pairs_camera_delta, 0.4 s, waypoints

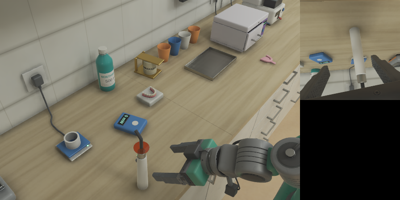R 47 172 769, -65 18 74, -51 63 -59, 91. Camera 1680, 0 -75 -66

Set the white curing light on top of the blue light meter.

position x=-20 y=+23 z=+0 rotation rx=-2.0 ry=-1.7 rz=+6.0 grip=-3
